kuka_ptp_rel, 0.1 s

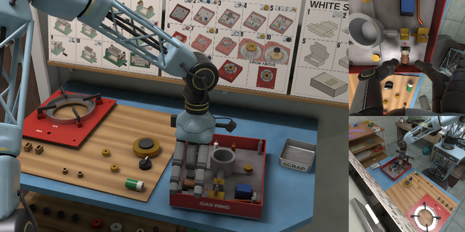R joints -29 46 -59 113 46 54 116, 619 -152 88, -8 -1 -100, -98 -17 8, 40, tips 0 -33 176, 30 125 157, 0 30 178, -30 124 157. Torso joints 474. Camera -261 -446 857, 78 31 -55, 37 -93 0

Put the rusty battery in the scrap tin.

PTP_REL {A1 0.75, A2 0.83, A3 1.14, A4 0.10, A5 1.00, A6 -1.02, A7 -0.62}
GRIP(39.8)
